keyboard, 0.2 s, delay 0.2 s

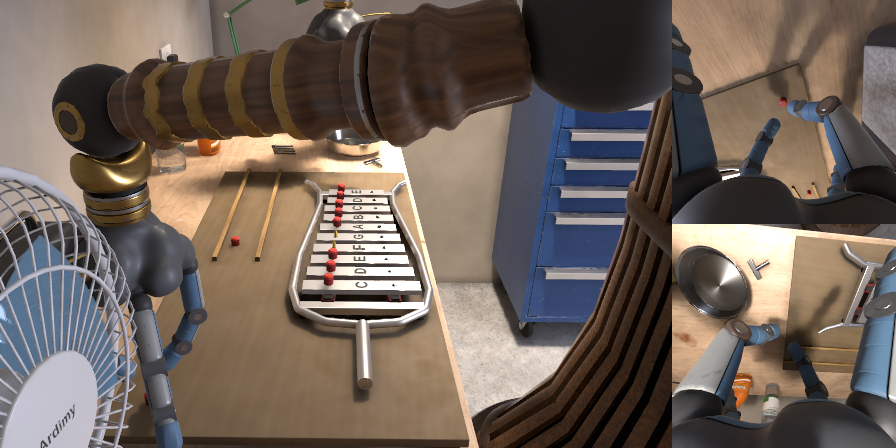R 6 321 1265, 0 100 0, -66 0 -75, 23, tips 0 -21 179, 143 0 160, 0 21 179, -145 0 158. L -210 429 527, 0 100 0, -90 0 -43, 23, tips 0 21 179, 144 0 159, 0 -21 179, -145 0 158. Base. Camera 499, 0 44 90, 100 0 0

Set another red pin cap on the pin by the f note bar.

L> f13 s1
